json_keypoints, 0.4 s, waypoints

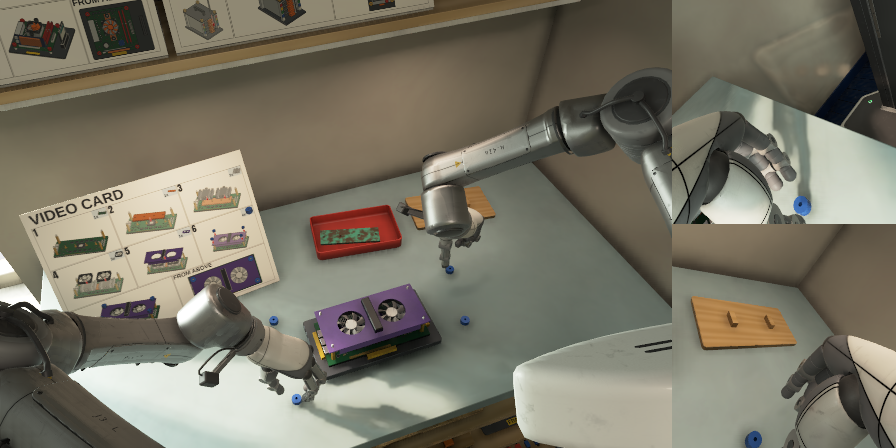R 661 -215 897, 0 0 -100, 57 -82 0, 41, tips 12 13 136, 17 91 138, 6 50 103, -11 44 71. L 477 188 867, 0 0 -100, 37 93 0, 32, tips 15 -26 134, 26 -75 136, 6 -75 136, -11 -44 71. Base. Camera 33 223 1734, 67 -19 -72, -31 -95 -3
{"right": {"points": [661.6, -214.3, 1016.9, 643.7, -189.4, 896.9, 678.4, -239.9, 896.9], "thumb": [12.2, 12.8, 136.2], "index": [16.8, 91.0, 137.8], "middle": [5.8, 49.5, 102.8], "ring": [-10.7, 43.6, 71.1]}, "left": {"points": [476.8, 187.7, 987.2, 486.3, 212.2, 867.3, 467.1, 163.5, 867.2], "thumb": [14.6, -26.4, 134.3], "index": [25.5, -74.7, 135.5], "middle": [6.5, -75.2, 135.8], "ring": [-10.9, -43.6, 71.2]}, "base": [0.0, 0.0, 0.000]}

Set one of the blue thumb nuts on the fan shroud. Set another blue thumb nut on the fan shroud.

{"right": {"points": [661.6, -214.3, 1016.9, 626.1, -163.6, 896.9, 696.0, -265.6, 896.9], "thumb": [9.2, -10.2, 133.1], "index": [24.8, 112.0, 134.8], "middle": [6.8, 112.6, 135.0], "ring": [-10.7, 43.7, 70.9]}, "left": {"points": [477.0, 187.7, 987.1, 486.5, 212.4, 867.1, 467.2, 163.3, 867.1], "thumb": [15.1, -26.4, 134.3], "index": [25.5, -75.1, 135.6], "middle": [6.7, -74.9, 135.9], "ring": [-10.9, -43.6, 70.6]}, "base": [0.0, 0.1, 0.000]}
